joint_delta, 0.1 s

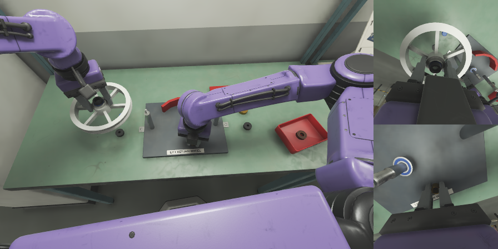R joints 92 37 74 125 -70 -92 -43, 355 -73 29, 0 0 -100, -35 -94 0, 20. L joints 155 26 25 113 -20 -69 73, 455 194 181, 0 0 -100, 29 -96 0, 47. Torso joints 718. Base. Head -9 61. Camera 115 -10 596, 48 -8 -87, -16 -99 0

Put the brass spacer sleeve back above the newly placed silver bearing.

R538503522505560475504480 L501500500501500500500490 T501 B500500500
